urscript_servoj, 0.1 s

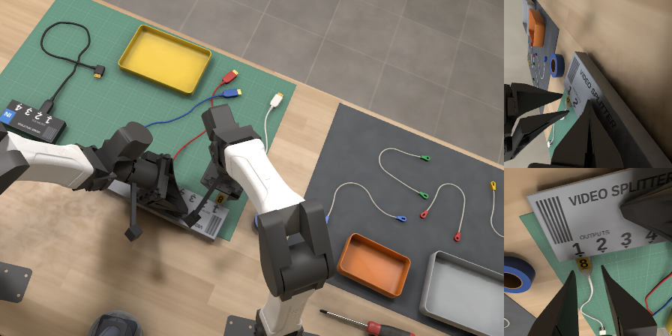R joints 31 12 109 50 98 44, 333 -128 36, 21 -4 -98, 23 97 0, 36. L joints 41 16 133 -17 56 64, 279 -59 32, 10 -83 -56, -8 55 -83, 0. Camera -84 -133 1101, 42 -4 -91, 20 -97 14
servoj([0.5473, 0.2090, 1.9105, 0.8640, 1.7177, 0.7651]) # right
rq_move(133) # right
servoj([0.7141, 0.2858, 2.3245, -0.3049, 0.9762, 1.1124]) # left
rq_move(255) # left

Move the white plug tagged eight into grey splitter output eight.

servoj([0.5407, 0.2166, 1.9502, 0.8201, 1.7175, 0.7610]) # right
servoj([0.7141, 0.2863, 2.3245, -0.3062, 0.9757, 1.1123]) # left
